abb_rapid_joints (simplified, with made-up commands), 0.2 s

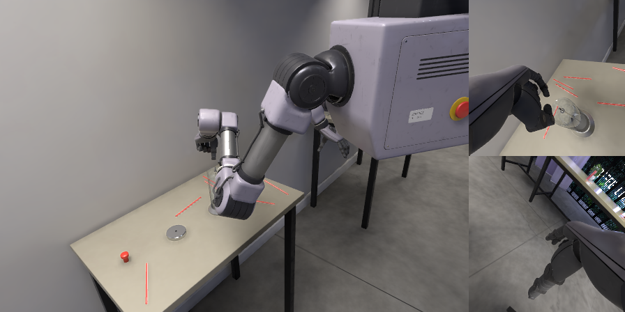R joints 55 -7 25 148 101 -49, 587 -185 134, 6 1 -100, -56 -82 -4, 96, tips 15 -12 123, 26 105 124, 5 106 125, -16 106 122, -40 102 103. L joints 5 26 115 20 -80 15, 500 383 248, 3 -1 -100, -100 -7 -3, 6, tips 15 -31 108, 22 -61 110, 5 -44 74, -11 -40 66, -27 -38 59. Torso joints 645. Base. Camera -537 481 763, 88 -16 -45, -21 -97 -8
T_ROB_R: MoveAbsJ [54.5,-6.8,25.3,148.5,101.2,-48.8], v10, fine, tool0;
T_ROB_R: g_MoveTo 96.0;
T_ROB_R: Set_thumb [15.0,-12.1,123.1];
T_ROB_R: Set_index [25.9,105.4,124.4];
T_ROB_R: Set_middle [5.0,106.3,125.3];
T_ROB_R: Set_ring [-16.1,106.2,121.7];
T_ROB_R: Set_little [-39.7,102.0,103.2];
T_ROB_L: MoveAbsJ [5.0,26.5,114.8,20.1,-79.6,15.0], v10, fine, tool0;
T_ROB_L: g_MoveTo 6.2;
T_ROB_L: Set_thumb [15.5,-31.3,108.0];
T_ROB_L: Set_index [22.2,-61.4,109.7];
T_ROB_L: Set_middle [5.0,-43.6,74.0];
T_ROB_L: Set_ring [-11.3,-39.8,65.6];
T_ROB_L: Set_little [-27.1,-37.8,59.3];
Set_torso [645.2];
Set_base [0.0,0.0,0.0];

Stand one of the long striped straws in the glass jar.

T_ROB_R: MoveAbsJ [56.2,-6.7,22.1,148.8,99.9,-48.0], v80, fine, tool0;
T_ROB_L: MoveAbsJ [5.5,26.1,114.5,20.0,-79.6,14.7], v10, fine, tool0;
T_ROB_L: g_MoveTo 6.5;
T_ROB_L: Set_thumb [15.4,-30.8,108.4];
T_ROB_L: Set_index [22.5,-61.4,109.7];
T_ROB_L: Set_middle [5.0,-43.7,73.9];
T_ROB_L: Set_ring [-11.6,-40.3,65.5];
T_ROB_L: Set_little [-27.2,-37.5,58.8];
Set_base [3.0,-1.0,0.0];
